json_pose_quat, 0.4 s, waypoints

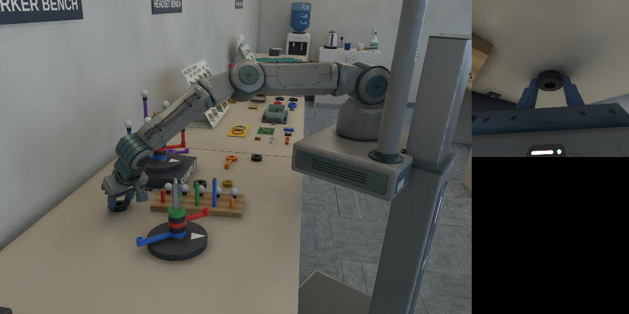R 501 593 17, 49 -7 -87, 12 99 -1, 41. Base. Camera -360 1142 563, 58 -72 -37, -77 -63 3
{"arm": {"position": [0.501, 0.593, 0.017], "rotation": [0.254, 0.055, 0.965, -0.019], "gripper": 0.041}, "base": [0.000, 0.000, 0.000]}

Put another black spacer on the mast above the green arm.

{"arm": {"position": [0.501, 0.593, 0.018], "gripper": 0.001}}
